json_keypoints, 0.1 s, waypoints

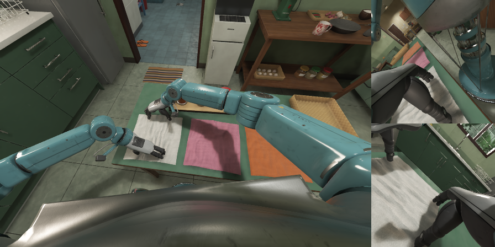R 501 94 807, 0 0 -100, 22 98 0, 96, tips 15 -8 124, 21 102 125, 4 102 125. L 311 136 807, 0 0 -100, 22 98 0, 96, tips 15 9 124, 21 -102 125, 4 -102 125. Base. Camera 135 -7 1348, 51 -5 -86, -10 -100 0
{"right": {"points": [501.6, 94.5, 927.2, 488.6, 37.9, 807.3, 514.0, 150.6, 807.0], "thumb": [15.0, -8.3, 123.9], "index": [21.1, 102.2, 125.4], "middle": [4.0, 102.2, 125.0]}, "left": {"points": [310.6, 135.6, 926.8, 323.3, 192.2, 806.9, 298.2, 79.3, 806.7], "thumb": [15.3, 8.7, 124.0], "index": [21.0, -102.0, 125.4], "middle": [3.7, -101.8, 125.4]}, "base": [0.0, 0.0, 0.000]}

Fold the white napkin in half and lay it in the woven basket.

{"right": {"points": [501.6, 94.5, 926.6, 488.6, 37.6, 806.7, 514.0, 150.8, 806.4], "thumb": [14.7, -9.6, 123.8], "index": [21.8, 102.8, 125.5], "middle": [4.1, 102.3, 125.0]}, "left": {"points": [310.5, 135.6, 926.4, 323.3, 192.4, 806.5, 298.1, 79.1, 806.3], "thumb": [15.4, 8.7, 124.0], "index": [21.0, -102.1, 125.3], "middle": [3.6, -102.4, 125.8]}, "base": [0.0, -0.1, 0.000]}
